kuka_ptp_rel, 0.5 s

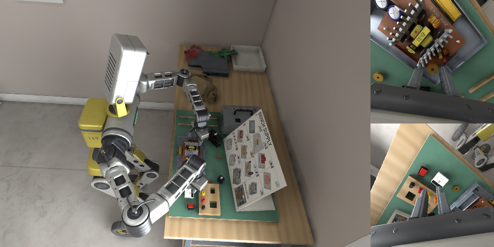R joints 116 61 -112 118 -79 85 5, 382 -254 965, 0 0 -100, -76 66 0, 19. L joints 82 28 -90 102 83 -88 -78, 420 77 872, 0 0 -100, -49 87 0, 33. Torso joints 375. Base. Camera 310 -742 1988, 2 64 -76, 100 3 5

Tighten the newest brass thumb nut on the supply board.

R: PTP_REL {A1 -0.11, A2 0.03, A3 -0.07, A4 0.04, A5 -0.13, A6 -0.13, A7 0.01}
L: PTP_REL {A1 -2.64, A2 -0.02, A3 2.97, A4 -0.09, A5 -1.78, A6 -1.94, A7 55.55}
L: GRIP(28.6)
SET_torso({t1 1.0})
